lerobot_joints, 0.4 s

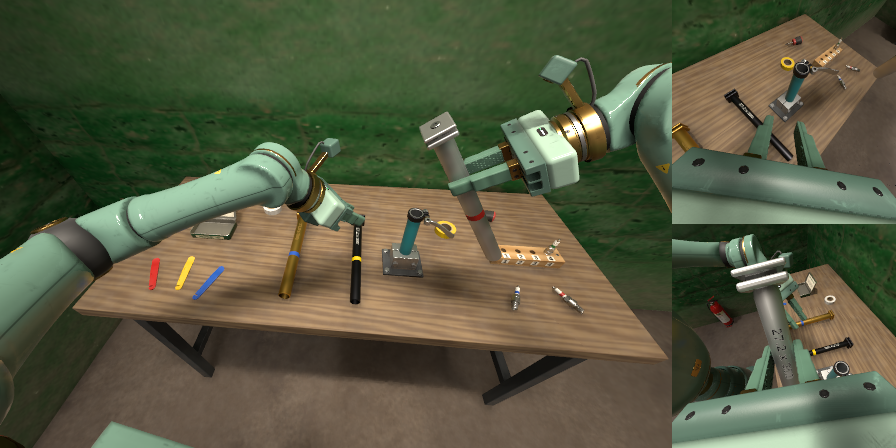R joints 68 35 -36 98 135 -102 -7, 491 -89 383, -1 82 -57, 100 5 4, 27. L joints 65 40 -62 114 76 -73 41, 528 68 249, 49 -53 -69, -74 -68 0, 30. Torso joints 346. Base. Camera 143 17 605, 69 15 -70, 22 -98 0
{"right_j1.pos": 67.7, "right_j2.pos": 34.6, "right_j3.pos": -35.6, "right_j4.pos": 98.3, "right_j5.pos": 135.2, "right_j6.pos": -101.6, "right_j7.pos": -6.9, "right_grip.pos": 24, "left_j1.pos": 65.4, "left_j2.pos": 40.1, "left_j3.pos": -61.6, "left_j4.pos": 114.5, "left_j5.pos": 76.1, "left_j6.pos": -72.6, "left_j7.pos": 40.6, "left_grip.pos": 27, "t1.pos": 346.1, "forward.pos": 0.0, "left.pos": 0.0, "turn_left.pos": 0.0}

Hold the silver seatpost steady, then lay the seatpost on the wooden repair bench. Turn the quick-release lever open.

{"right_j1.pos": 65.6, "right_j2.pos": 37.5, "right_j3.pos": -44.7, "right_j4.pos": 105.8, "right_j5.pos": 126.1, "right_j6.pos": -105.3, "right_j7.pos": -3.1, "right_grip.pos": 0, "left_j1.pos": 65.4, "left_j2.pos": 40.1, "left_j3.pos": -61.6, "left_j4.pos": 114.5, "left_j5.pos": 76.1, "left_j6.pos": -72.6, "left_j7.pos": 40.7, "left_grip.pos": 27, "t1.pos": 346.1, "forward.pos": 0.0, "left.pos": -0.1, "turn_left.pos": 0.0}
